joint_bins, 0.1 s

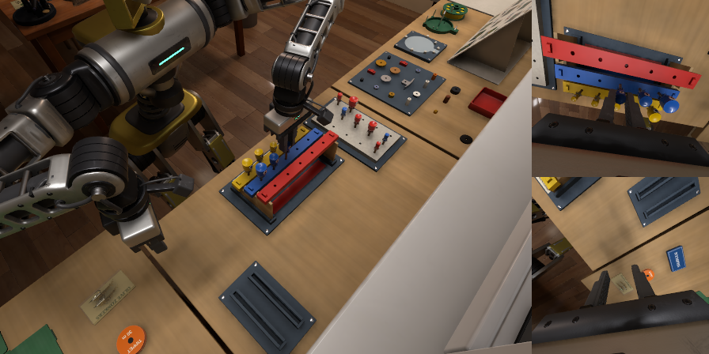R joints 103 74 -83 122 104 -105 -14, 340 -300 1023, 0 0 -100, 90 -44 0, 40. L joints 111 26 -107 110 105 -77 71, 382 64 952, 0 0 -100, -15 -99 0, 17. Torso joints 375. Base. Camera 635 -351 1527, -34 44 -83, 81 59 -2

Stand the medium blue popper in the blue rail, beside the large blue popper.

128 128 128 128 128 128 128 92 127 128 127 128 127 129 128 22 128 128 128 128
